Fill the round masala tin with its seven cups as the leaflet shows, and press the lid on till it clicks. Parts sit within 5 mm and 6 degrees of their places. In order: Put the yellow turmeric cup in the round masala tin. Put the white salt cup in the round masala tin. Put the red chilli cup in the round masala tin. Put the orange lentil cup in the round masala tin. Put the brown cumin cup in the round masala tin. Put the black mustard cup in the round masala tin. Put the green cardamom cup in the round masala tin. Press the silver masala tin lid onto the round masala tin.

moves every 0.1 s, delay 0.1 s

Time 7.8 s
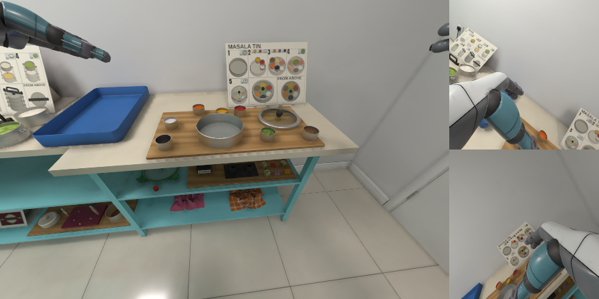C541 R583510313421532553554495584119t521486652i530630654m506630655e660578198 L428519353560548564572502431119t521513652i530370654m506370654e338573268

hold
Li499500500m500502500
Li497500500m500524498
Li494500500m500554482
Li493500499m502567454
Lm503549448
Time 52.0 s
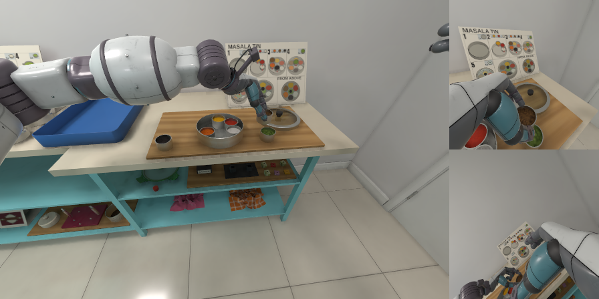C541 R583510313421532553554495584119t521486652i530630654m506630655e660578198 L527570381557581485474501404032t522478653i522408655m509445579e380534326

L445501508499510500500t501490499e462505473
L445502508499510500500t501492499i501509499m500499499e465506473
L445502508500510500500t501493499i501507499e469507474
L446501507500510500500t501495499i501506499m500500501e471507474
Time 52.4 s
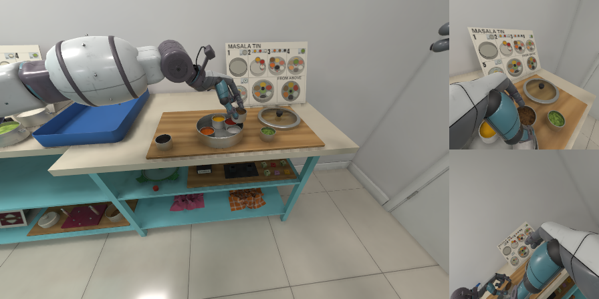C541 R583510313421532553554495584119t521486652i530630654m506630655e660578198 L507570383554581478462500407032t521478653i522408655m509444579e365536315

L448501507499509500500i501505499m500501503e477507478
L452501506499508500500e480506480
L464501505500506500500t501491499i501508499
L477501503500505500500t501490499i501510499m500500499
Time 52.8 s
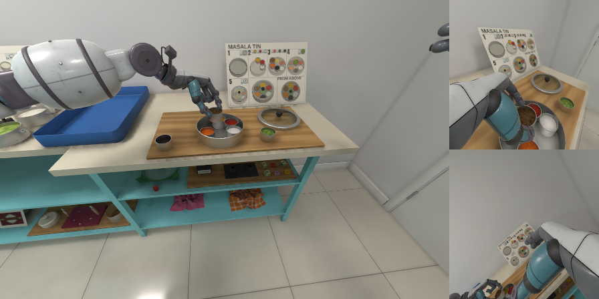C541 R583510313421532552554495584119t521486652i530630654m506630655e660578198 L486570386551581472451501413032t522478653i522407655m509445581e357539306

L490500502
Lm500499498
hold
L500500500
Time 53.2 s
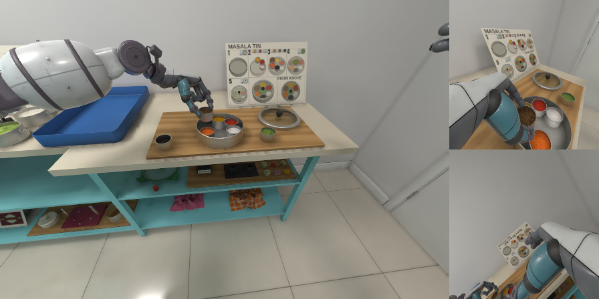C541 R583510313421532552554495584119t521486652i530630654m506630655e660578198 L483570386551581470449500414032t522478653i522408655m509444580e356540305

hold
L500503501
L500506502
L500511501
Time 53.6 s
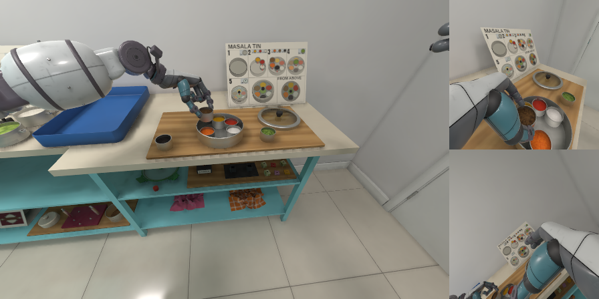C541 R583510313421532552554495584119t521486652i530630654m506630655e660578198 L483571386551581470449500414032t522478653i522408655m509444579e356540306

L500516501
L500519500
L500518500
L500513500
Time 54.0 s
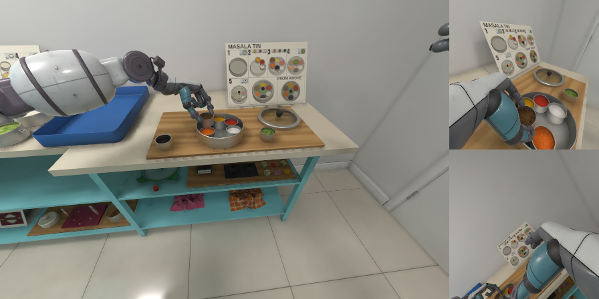C541 R583510313421532552554495584119t521486652i530630654m506630655e660578198 L483579386550581470449500414032t522478653i522408655m509444579e356542305

L500508500
L500503500
hold
hold
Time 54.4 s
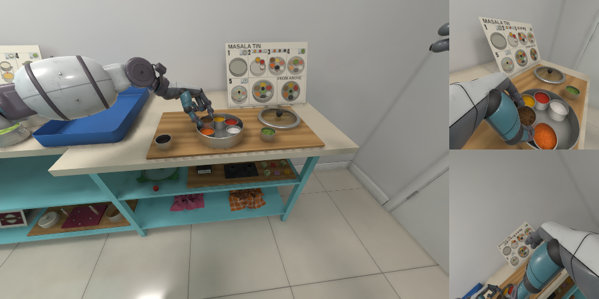C541 R583510313421532552554495584119t521486652i530630654m506630655e660578198 L483581387551581470449500414032t522478653i522408655m509444579e356543305

hold
Lt500496500i500505500
L500500500500499500500t501500500i500501500
Lt500501500i500499500
L500500500500500500500
Lt500501500i500499500
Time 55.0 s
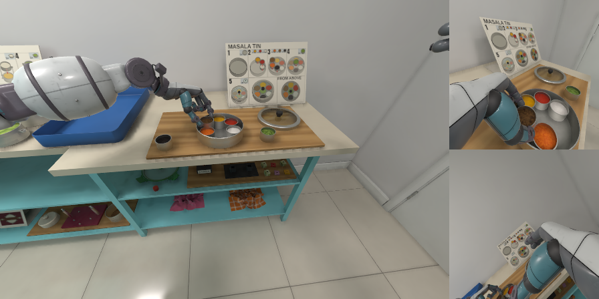C541 R583510313421532552554495584119t521486652i530630654m506630655e660578198 L483581387551581471449500414035t522480653i521406655m509444579e356543305

L500499500i500499500
L499493500t500502500i500496500m500501506e499494499
L496487498500500501500m500500507
L487484493502502503500m500500507
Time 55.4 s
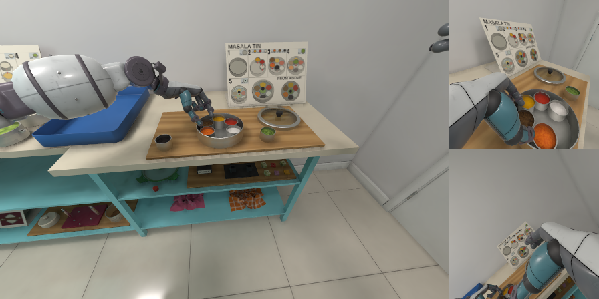C541 R583510313421532552554495584119t521486652i530630654m506630655e660578198 L482577386550581471449500414037t522481653i521403655m509445585e355542305

L477487486503504505500m500500507
L466490480505505507500t500504500i500496500m500501506
L458495475506506508500t500506500i500494500m500501505
L454498473506507509500t499505500
